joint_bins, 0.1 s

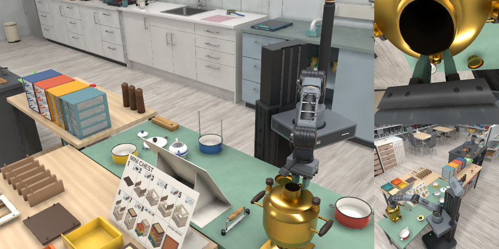R joints 44 55 53 0 72 22, 500 -419 998, 0 0 -100, -91 -41 0, 26. Torso joints 539. Base. Camera 1360 -1206 1816, -82 35 -45, 42 91 -6

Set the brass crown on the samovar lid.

128 127 128 128 130 128 70 128 128 128 128
